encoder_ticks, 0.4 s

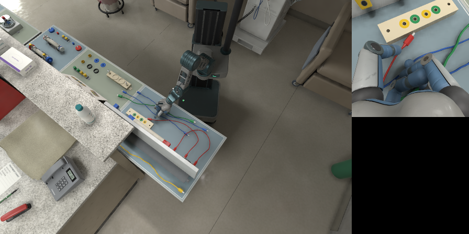R joints -2 33 35 132 20 -23 160, 532 -312 823, 32 -57 -75, -91 4 -42, 16, tips 0 -39 157, -17 0 125, 0 -4 145, 23 0 95. Torso joints 580. Base. Camera 1176 -28 2247, -40 -9 -91, -15 99 -3
2031,2424,2441,3554,2279,1789,3873,16,0,-39,157,-17,0,125,0,-4,145,23,0,95,580,0,0,2048

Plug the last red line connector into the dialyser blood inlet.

2048,2419,2444,3536,2272,1807,3850,1,0,-39,158,-20,0,121,0,-9,141,23,0,99,580,0,0,2048
